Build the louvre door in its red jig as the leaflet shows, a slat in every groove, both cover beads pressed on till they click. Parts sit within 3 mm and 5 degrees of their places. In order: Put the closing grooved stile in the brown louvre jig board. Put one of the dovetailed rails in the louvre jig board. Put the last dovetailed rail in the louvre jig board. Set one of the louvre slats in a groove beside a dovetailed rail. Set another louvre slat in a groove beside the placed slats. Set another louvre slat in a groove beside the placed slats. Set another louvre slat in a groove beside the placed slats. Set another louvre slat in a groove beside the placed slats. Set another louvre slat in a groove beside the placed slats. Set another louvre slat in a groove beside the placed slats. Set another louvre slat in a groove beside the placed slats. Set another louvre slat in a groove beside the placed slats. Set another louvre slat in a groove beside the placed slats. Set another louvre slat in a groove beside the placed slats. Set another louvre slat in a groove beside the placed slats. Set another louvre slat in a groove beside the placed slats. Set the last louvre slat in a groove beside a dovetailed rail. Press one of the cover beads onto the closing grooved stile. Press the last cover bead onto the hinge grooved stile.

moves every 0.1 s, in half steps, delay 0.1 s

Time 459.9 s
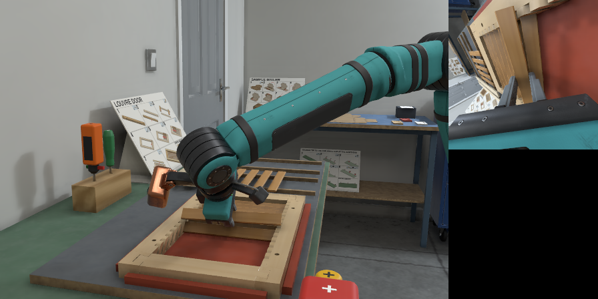C511 R498581468520571568483571431025

R498508490
R497504495
R496502499
R496502499499504502500
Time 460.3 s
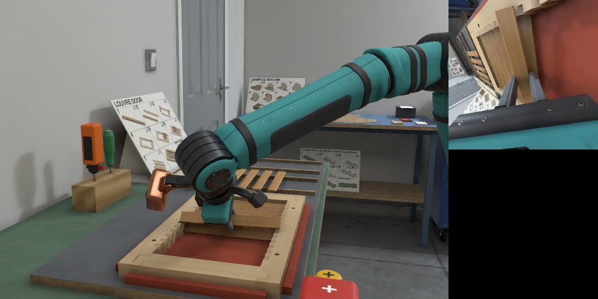C511 R498582467520571568483570431025

R497504497501506504500
R498508490
R499512488
R498514486
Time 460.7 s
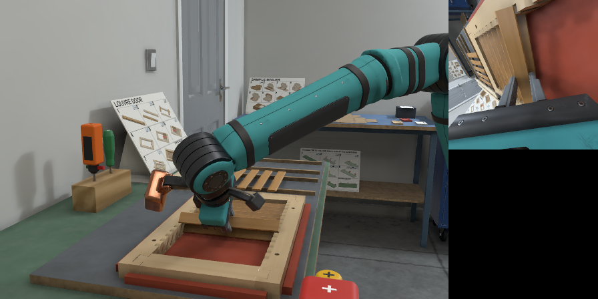C511 R497583466520571567481570432025

R499512488
R500506492
R501502496
hold
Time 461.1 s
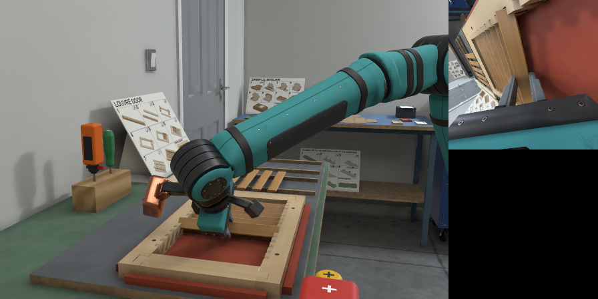C511 R496585464520571567480570432025

hold
hold
R502498501498500501510
R502498501498500501508
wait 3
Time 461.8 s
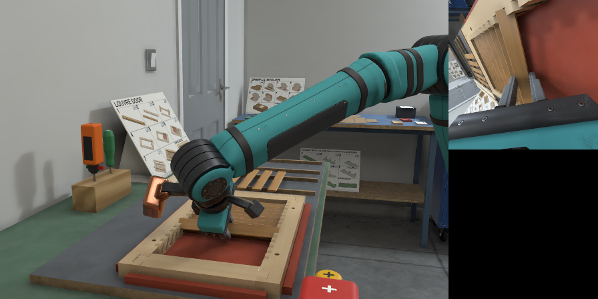C511 R497586464520571567480570431025

hold
R501486496
R498466484
R499446490498494499500
R509438516493484496500
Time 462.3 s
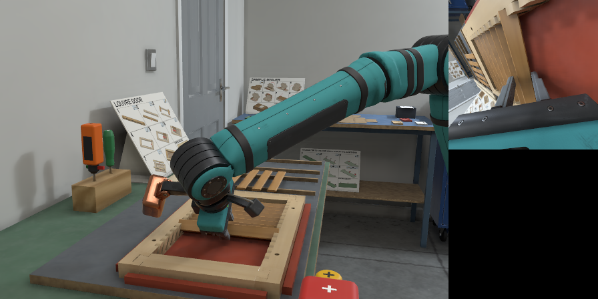C511 R496584463520572567480570431033

R521444552486472494500
R533464584481462490500
R541482604478458490500
R542494612476454489500
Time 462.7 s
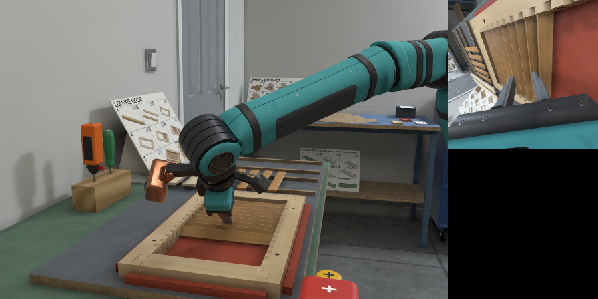C511 R498576468515575565490566426033

R544498614475454489500
R545500615476452487500
R545500615477454488500
R547500616476454488500
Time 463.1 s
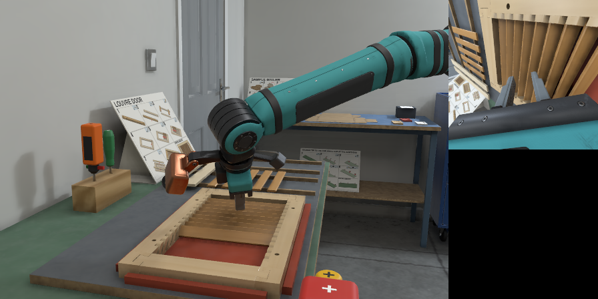C511 R504576485506582557513556419033

R546500614476454488500
R547500616476454488500
R548500613477454489500
R546500614476454489500
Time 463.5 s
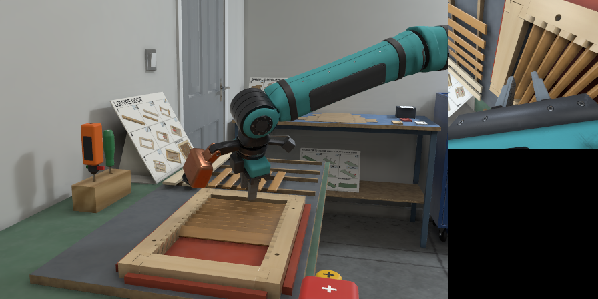C511 R512577504498589546540543419033

R548500613476454489500
R548498612476454490500
R548500612476454488500
R548498613476454489500
